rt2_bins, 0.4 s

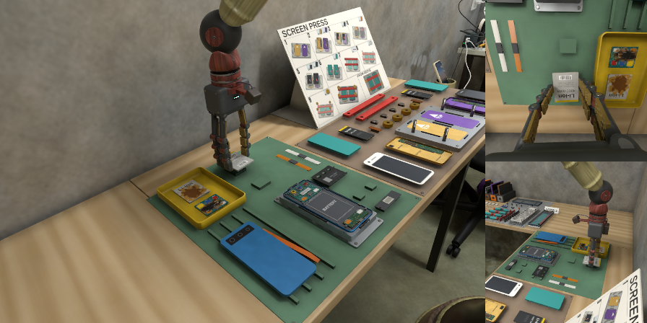R 765 76 44, 0 0 -100, 41 91 0, 55. Camera 479 691 437, 34 -78 -52, -93 -35 -9

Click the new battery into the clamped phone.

0 124 130 130 128 128 128 157
